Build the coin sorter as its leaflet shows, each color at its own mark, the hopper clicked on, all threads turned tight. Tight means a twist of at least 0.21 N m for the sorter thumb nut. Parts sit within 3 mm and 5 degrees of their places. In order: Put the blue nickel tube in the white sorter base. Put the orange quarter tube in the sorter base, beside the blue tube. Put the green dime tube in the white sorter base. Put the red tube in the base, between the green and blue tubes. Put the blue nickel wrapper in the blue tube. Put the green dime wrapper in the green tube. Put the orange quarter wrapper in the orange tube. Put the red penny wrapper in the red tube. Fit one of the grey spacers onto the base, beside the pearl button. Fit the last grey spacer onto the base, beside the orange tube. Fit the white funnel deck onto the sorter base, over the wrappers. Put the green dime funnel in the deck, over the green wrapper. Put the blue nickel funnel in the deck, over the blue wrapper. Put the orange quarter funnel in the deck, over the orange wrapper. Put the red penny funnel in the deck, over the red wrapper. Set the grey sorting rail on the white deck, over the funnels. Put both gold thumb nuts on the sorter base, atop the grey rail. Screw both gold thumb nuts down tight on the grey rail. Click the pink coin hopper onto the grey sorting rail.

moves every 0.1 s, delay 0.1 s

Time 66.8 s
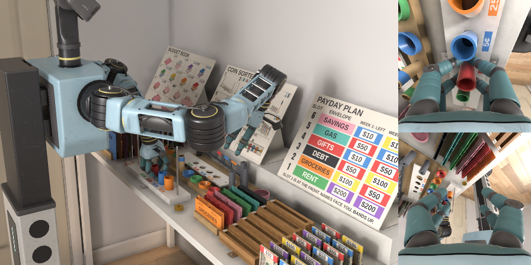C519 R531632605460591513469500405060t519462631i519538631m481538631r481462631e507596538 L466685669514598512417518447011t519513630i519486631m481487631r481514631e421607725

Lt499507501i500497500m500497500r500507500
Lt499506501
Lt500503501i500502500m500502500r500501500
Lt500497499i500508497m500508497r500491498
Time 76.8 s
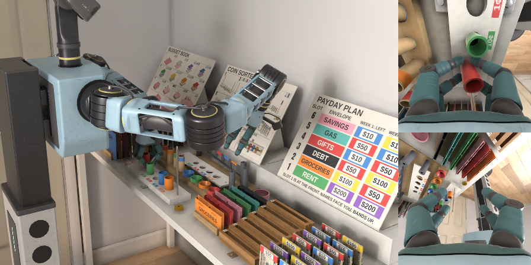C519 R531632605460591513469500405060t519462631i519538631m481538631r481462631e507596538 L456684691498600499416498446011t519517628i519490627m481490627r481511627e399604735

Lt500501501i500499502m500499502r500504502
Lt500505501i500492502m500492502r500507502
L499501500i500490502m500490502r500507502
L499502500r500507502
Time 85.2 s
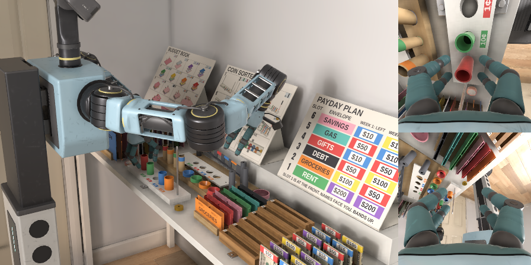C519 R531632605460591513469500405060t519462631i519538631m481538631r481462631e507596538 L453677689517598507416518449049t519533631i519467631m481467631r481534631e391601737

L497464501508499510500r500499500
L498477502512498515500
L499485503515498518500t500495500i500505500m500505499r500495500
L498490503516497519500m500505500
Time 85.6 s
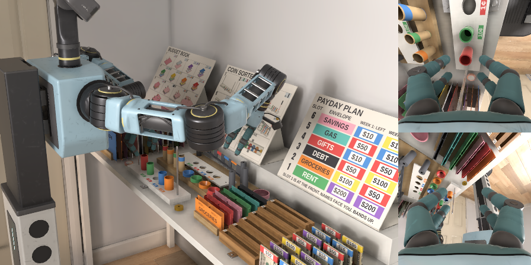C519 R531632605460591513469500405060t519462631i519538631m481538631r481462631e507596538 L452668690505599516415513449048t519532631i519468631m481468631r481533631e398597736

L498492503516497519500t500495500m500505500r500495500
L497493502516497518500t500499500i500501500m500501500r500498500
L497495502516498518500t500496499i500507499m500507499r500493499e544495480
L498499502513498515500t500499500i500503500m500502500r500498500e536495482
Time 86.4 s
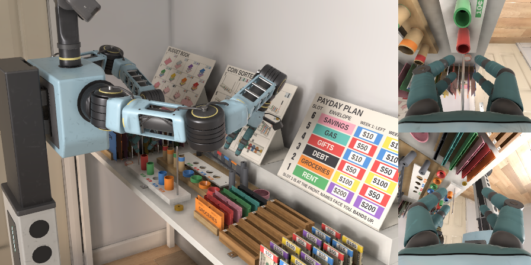C519 R531632605460591513469500405060t519462631i519538631m481538631r481462631e507596538 L450666692476589540415500448035t519525631i519475631m481475631r481525631e419595727

Lr500501500
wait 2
L500509501
L501517502
L501523502e505506497
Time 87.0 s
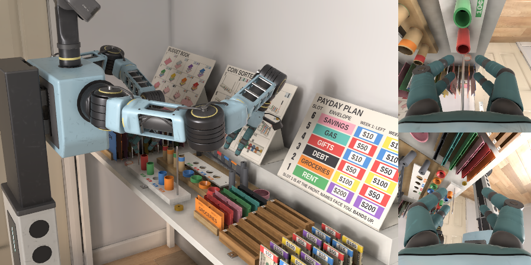C519 R531632605460591513469500405060t519462631i519538631m481538631r481462631e507596538 L451668692476588540415500447036t519526631i519474631m481474631r481526631e419596727

Re501499501 L501522502t500494500i500505500m500504500r500495500e505507496
L500516501
L499509500t500494500i500505500m500504500r500495500
Lt500494500i500505500m500504500r500495500
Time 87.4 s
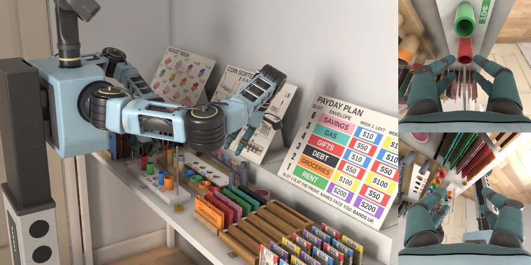C519 R531632605460591513469500405060t519462631i519538631m481538631r481462631e507596538 L451674692475588540415500447027t519521631i519478631m481477631r481522631e421598726

Lt500494500i500505500m500504500r500495500
Lt500500499i500500499m500504500r500495500
Lm500504500r500495500
Li500501499m500504500r500495500
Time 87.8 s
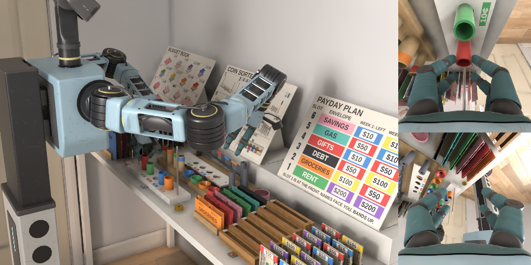C519 R531632605460591513469500405060t519462631i519538631m481538631r481462631e507596538 L451674692476588540415500448025t519519631i519478631m481481631r481517631e421598726

Li500501500m500504500r500495500
Li500500501m500504500r500495500
Lm500504500r500495500
Lm500504500r500495500
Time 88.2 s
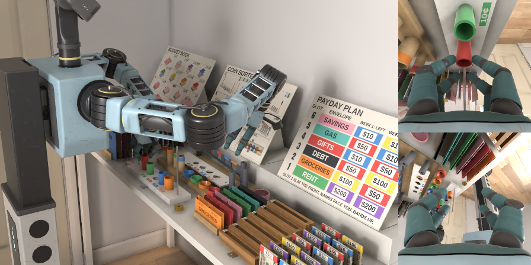C519 R531632605460591513469500405060t519462631i519538631m481538631r481462631e507596538 L451675692476588540415500448026t519519631i519478632m481485631r481511631e421598726

Li500500499m500504500r500495500
Lm500504500r500495500
Lm500504500
L499494500m500504500
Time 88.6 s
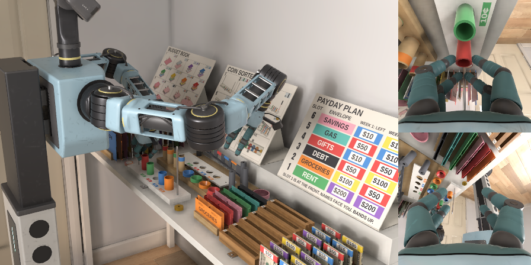C519 R531632605460591513469500405060t519462631i519538631m481538631r481462631e507596538 L451675692476588540415500448026t519519631i519477631m481490631r481506631e421598726

L499489500m500504500
L499489500m500505500
Lt500497499i500506499m500505498r500494497
Lt500493498i500512497m500511495r500487494
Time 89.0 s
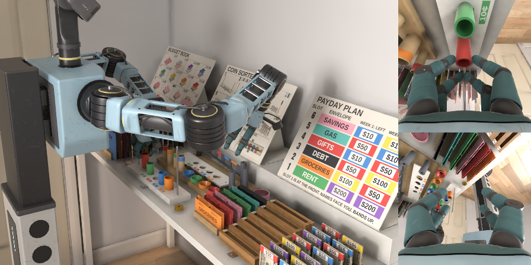C519 R531632605460591513469500405060t519462631i519538631m481538631r481462631e507596538 L451672692476588540415500448026t519519631i519477631m481492632r481506632e420597727

Lt500489496i500517494m500516491r500482490
Li500515495r500483491
Li500515495
L498498500
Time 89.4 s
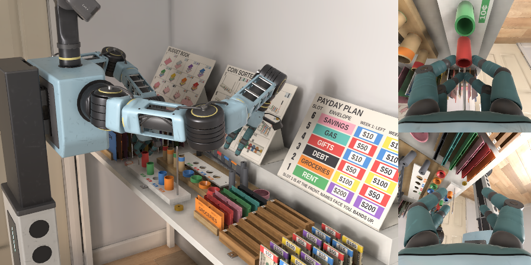C519 R531632605460591513469500405060t519462631i519538631m481538631r481462631e507596538 L451672692476588540415500448021t519517630i519480630m481493631r481504631e420597727

L500489498
L502479494t500491497
L508468484e515477488
L515465473e524475481
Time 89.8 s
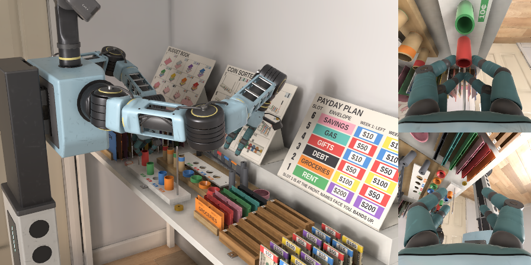C519 R531632605460591513469500405060t519462631i519538631m481538631r481462631e507596538 L452668691476588540415500448021t519517630i519480631m481493631r481504631e421594726

L521474461e535475470
L525490454500500501500e542484460
L524511455
L521527461
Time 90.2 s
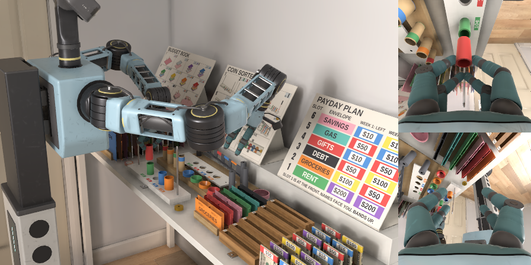C519 R531632605460591513469500405060t519462631i519538631m481538631r481462631e507596538 L458661680475588540415500448021t519517630i519480631m481493631r481504631e433588716

L513533474
L507530486
L502521494
hold
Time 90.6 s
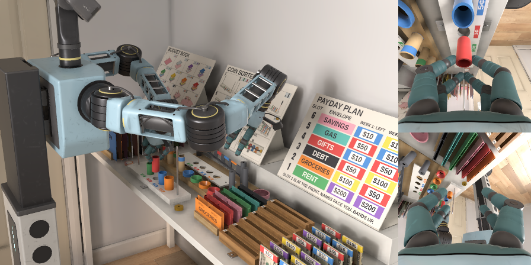C519 R531632605460591513469500405060t519462631i519538631m481538631r481462631e507596538 L463670672474588540415499448021t519517630i519480631m481493631r481504631e439593709

hold
hold
hold
L498500501
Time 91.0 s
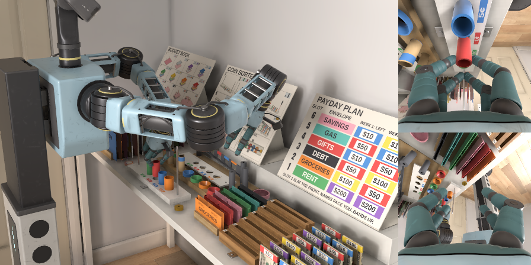C519 R531632605460591513469500405060t519462631i519538631m481538631r481462631e507596538 L463672671475588540415500448021t519517630i519480631m481493631r481504631e439594709

hold
L498503502499500499500
L499506502498500498500
hold
L499504501
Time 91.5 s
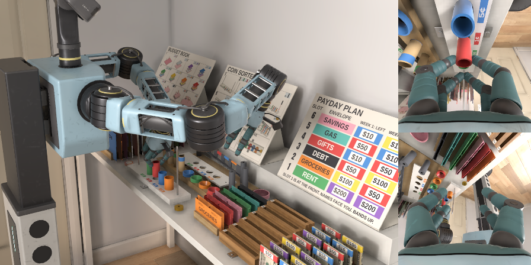C519 R531632605460591513469500405060t519462631i519538631m481538631r481462631e507596538 L463673672476589539415500448021t519517630i519480631m481493631r481504631e438594710

L498505500
L498507500
L499510500
L499512501
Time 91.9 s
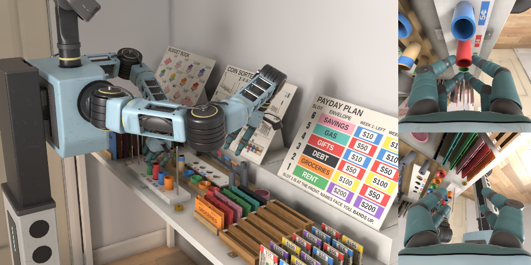C519 R531632605460591513469500405060t519462631i519538631m481538631r481462631e507596538 L463675672476589538415500448021t519517630i519480631m481493631r481504631e438595710

hold
hold
L498502500
hold
